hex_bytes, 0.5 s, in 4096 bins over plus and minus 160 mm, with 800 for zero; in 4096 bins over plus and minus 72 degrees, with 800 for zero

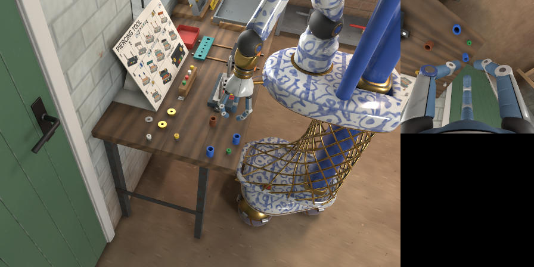R 147 800 790, -8 99 -14, -19 -15 -97, 30, tips 0 -23 146, 20 11 147, -20 11 146. Base. Camera 1745, 4 75 66, 100 -5 0

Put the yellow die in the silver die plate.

800800800800800800CA28008008008008008008008008006CEB55800
